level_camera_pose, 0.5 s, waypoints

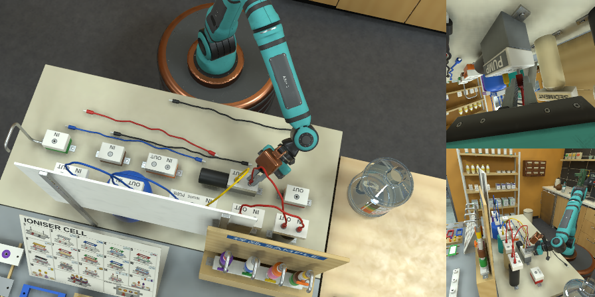R 183 1599 447, -72 42 -55, 61 0 -79, 13. Base. Camera 2494, 5 94 33, 100 -5 0
R546900362428542445561500421013 B500500500

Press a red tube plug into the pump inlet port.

R546904362429543445561499421000
